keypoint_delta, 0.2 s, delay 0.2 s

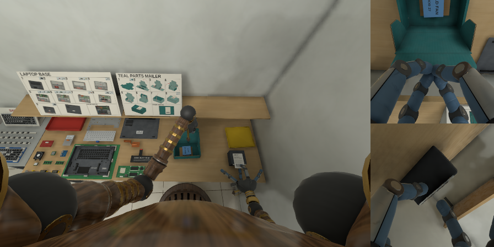R 419 1089 229, 0 37 93, 1 -93 37, 30, tips 0 -25 179, 146 0 157, 0 25 179, -146 0 157. L 11 881 464, -1 98 20, -68 14 -72, 0, tips 0 11 178, 15 2 178, 1 -8 177, -14 2 178. Base. Head 0 60. Camera 1169, 0 87 50, 100 0 0

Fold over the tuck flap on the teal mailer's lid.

R499502505500496502500504499t500500500i500500500m500500500r500500500 L502513447497497518503493524t500498499i496500498m500502499r502500499 B500500500 E499500
